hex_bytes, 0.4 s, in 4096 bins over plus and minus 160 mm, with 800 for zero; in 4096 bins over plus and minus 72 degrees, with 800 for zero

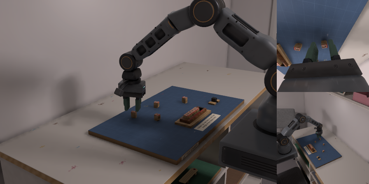R -35 473 1159, 0 100 0, -96 0 29, 34. Base. Camera 546, -1 33 94, 100 3 0

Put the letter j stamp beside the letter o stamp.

7F1806832800800800A41800800800
